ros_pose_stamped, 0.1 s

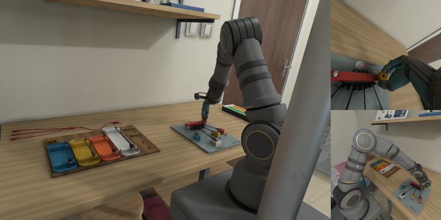R 494 -227 52, 0 1 -100, 80 -60 0, 19, tips 12 23 104, 20 56 105, 5 54 105. Base. Camera -179 476 409, 77 -54 -33, -55 -83 9
pose: {position: {x: 0.4938, y: -0.2273, z: 0.0516}, orientation: {x: -0.895, y: -0.447, z: -0.003, w: 0.002}}
gripper: {position: 0.0186}
thumb: {thumb_x: 0.0119, thumb_y: 0.0235, thumb_z: 0.1041}
index: {index_x: 0.0197, index_y: 0.0556, index_z: 0.1052}
middle: {middle_x: 0.0055, middle_y: 0.0538, middle_z: 0.1050}
base: {forward: 0.0000, left: 0.0000, turn_left: 0.000}

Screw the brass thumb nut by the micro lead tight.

pose: {position: {x: 0.4956, y: -0.2256, z: 0.0525}, orientation: {x: -0.942, y: -0.334, z: 0.001, w: 0.002}}
gripper: {position: 0.0039}
thumb: {thumb_x: 0.0149, thumb_y: 0.0336, thumb_z: 0.1013}
index: {index_x: 0.0190, index_y: 0.0502, index_z: 0.1042}
middle: {middle_x: 0.0054, middle_y: 0.0510, middle_z: 0.1039}
base: {forward: -0.0001, left: 0.0000, turn_left: 0.000}
